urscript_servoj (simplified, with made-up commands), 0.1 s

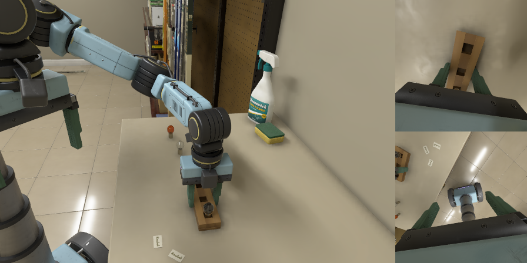R joints 96 17 -82 96 -83 99 -100, 416 -21 242, 0 0 -100, 0 -100 0, 110. L joints 61 30 -60 67 61 -92 -15, 551 249 20, -1 0 -100, 71 70 0, 50. Torso joints 366. Camera 794 -171 492, -47 73 -50, 83 56 4
right: servoj([1.6719, 0.2943, -1.4312, 1.6708, -1.4562, 1.7281, -1.7494])
right: rq_move(0)
left: servoj([1.0567, 0.5167, -1.0557, 1.1661, 1.0723, -1.6110, -0.2641])
left: rq_move(139)
set_torso([0.366])

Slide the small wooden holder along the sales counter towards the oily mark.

left: servoj([1.0427, 0.5747, -1.0393, 1.1845, 1.0855, -1.6074, -0.3043])
left: rq_move(146)
